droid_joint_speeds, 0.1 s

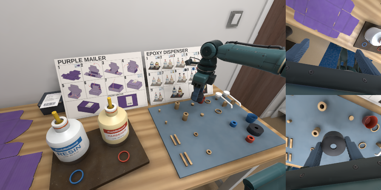R joints 108 65 -111 85 98 -86 -11, 486 -423 133, 0 0 -100, 50 -86 0, 53. L joints -19 131 35 70 125 -111 15, 412 442 423, 0 0 -100, 16 -99 0, 110. Torso joints 345. Base. Head -19 36. Camera 112 -28 488, 76 -26 -59, -32 -95 0

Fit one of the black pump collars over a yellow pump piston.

[0.04, -0.21, 0.22, 0.42, 0.06, -0.16, 0.10, 0.57, 0.00, -0.04, -0.01, 0.07, -0.01, 0.04, 0.03, 0.00, 0.020, 0.000, 0.000, 0.00, 0.00, 0.00]
